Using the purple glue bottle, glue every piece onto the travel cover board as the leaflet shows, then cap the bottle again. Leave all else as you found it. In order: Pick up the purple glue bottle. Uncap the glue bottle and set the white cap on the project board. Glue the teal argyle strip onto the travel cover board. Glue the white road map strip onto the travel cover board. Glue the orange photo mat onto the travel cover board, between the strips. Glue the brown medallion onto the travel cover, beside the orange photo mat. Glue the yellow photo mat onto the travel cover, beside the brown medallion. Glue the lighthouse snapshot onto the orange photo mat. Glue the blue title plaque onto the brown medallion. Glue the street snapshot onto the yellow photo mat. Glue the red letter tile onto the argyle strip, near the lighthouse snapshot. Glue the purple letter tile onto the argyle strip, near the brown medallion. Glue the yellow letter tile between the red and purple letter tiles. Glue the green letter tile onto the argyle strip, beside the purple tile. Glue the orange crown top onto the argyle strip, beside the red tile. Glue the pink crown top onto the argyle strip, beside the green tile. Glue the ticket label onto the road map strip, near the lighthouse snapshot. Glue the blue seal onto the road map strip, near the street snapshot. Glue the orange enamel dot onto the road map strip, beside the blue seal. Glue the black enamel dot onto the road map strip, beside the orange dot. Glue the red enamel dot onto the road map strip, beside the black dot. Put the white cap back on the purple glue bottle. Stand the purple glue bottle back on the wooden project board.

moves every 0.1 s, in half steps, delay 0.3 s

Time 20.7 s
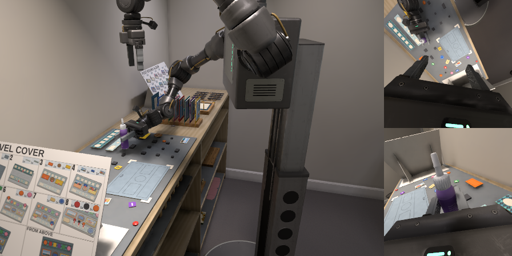C522 R418624522441514420420499559032e480571616 L447546505500600500561500421091e486453455

R513496439500500500500 L484534503500418500500
L484534501500418500493
R500500500 L484534503500418502500
L486534503500418502494
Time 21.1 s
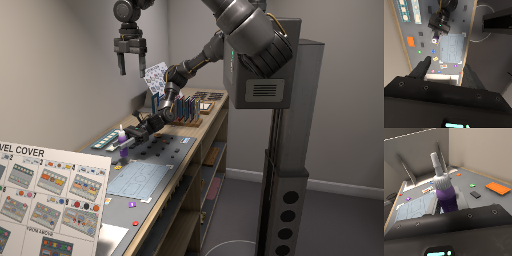C522 R423623501441514421420500560032e475576604 L443553505500600500596500471078e478461454

L484534503500418500500
L484534501500418500493
L484536499500416500500
L484534501500418500494
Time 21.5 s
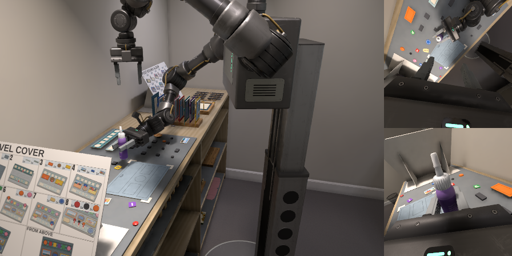C522 R423623500441514421420500560032e475576604 L440560505500600500595500531065e472469454

L484534501500418500500e480536502
L484536503500418502493
L484534501500418502500
L486534501500416500494
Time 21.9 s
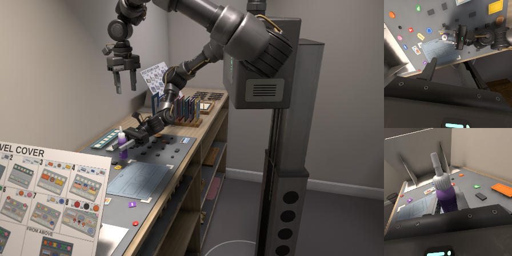C522 R422623500441514421420500560032e475576604 L436568505500600500560500580052e466478454

L484534501500418500500
L484536501500418500493
L484534503500418500500
L486532501500416500494
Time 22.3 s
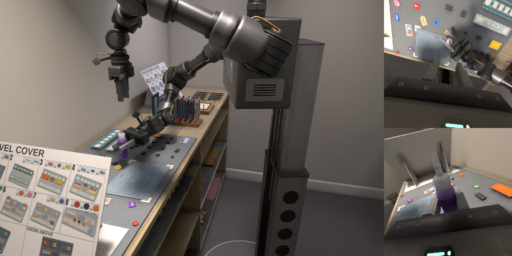C522 R423623500441514421420500560032e475576604 L433575506500600500502500600039e462488454

L488530501500416500500e491530507
L490532499500422500500e495520510
L492550499498448500500e493532511
L492566501500474502500
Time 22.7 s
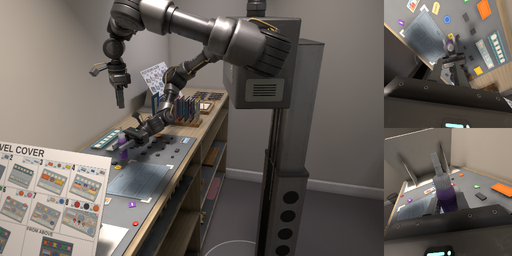C522 R422623500441514421420500560032e475576604 L429583506500600500444500583026e459496455

L494548501
L496518500500498500500
hold
hold
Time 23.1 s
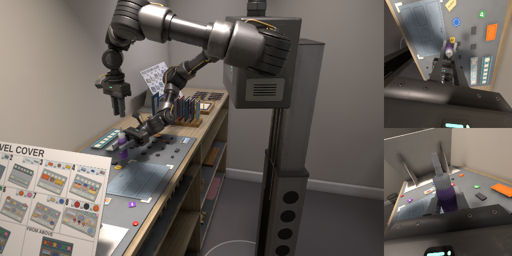C522 R423623500441514421420500560032e476576604 L427594506500600500420500560026e457504456

hold
hold
L502534502
L504562504
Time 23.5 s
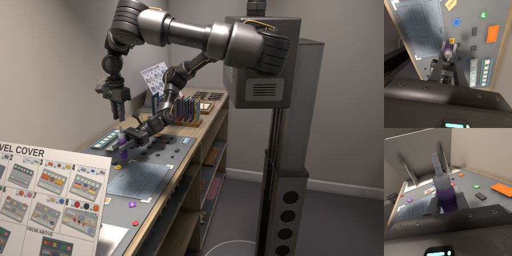C522 R423623500441514421420500560032e476576604 L427595506500600500420500560026e457504457

L504556504
L500532502
L500514500
hold
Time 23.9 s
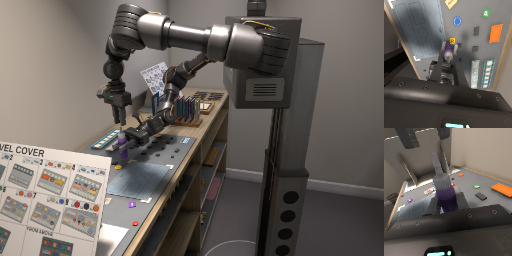C522 R423623500441514421420500560032e476576604 L428603507501600500420501560026e457510458

L502500500
L500500500500500500474
L500500500
hold
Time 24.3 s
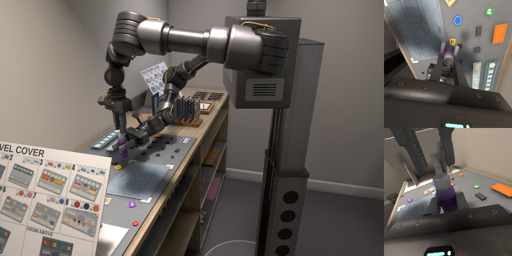C522 R423623500441514421420500560032e476576604 L427606507500600500420500560026e456512458

hold
hold
hold
L502498500
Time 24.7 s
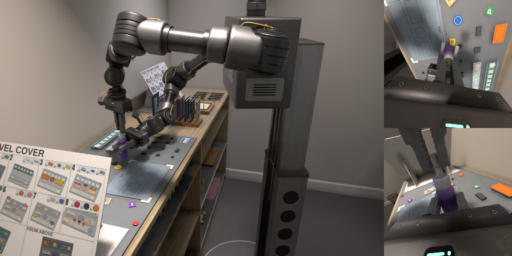C522 R423623500441514421420500560032e476576604 L427606507500600500420500560009e456512458

L500490500
L500478500
L502462500
L502456500
L500468500
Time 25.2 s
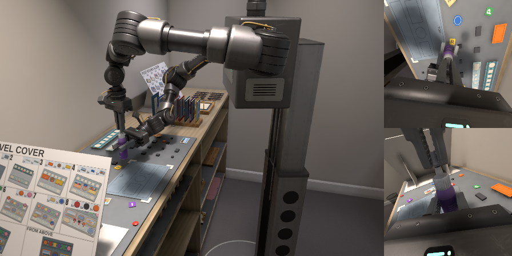C522 R422623500441514421420500560032e476576604 L427604507500600500420500560009e457510458

hold
L500500500
hold
L497502492
